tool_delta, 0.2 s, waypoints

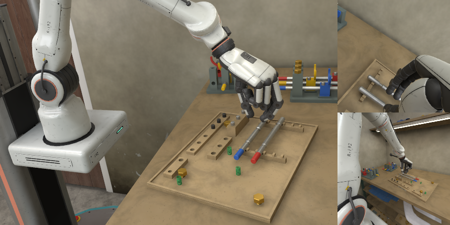R 189 459 909, 0 100 1, 86 1 -51, 21, tips 21 46 177, 33 88 178, 9 87 178, -14 57 94, -30 55 85. Base. Camera 541, -6 42 90, 99 13 0

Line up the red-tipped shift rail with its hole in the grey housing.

R476526502499499497501t500500500i500500500m500500500r500500500l501500499 B500500500
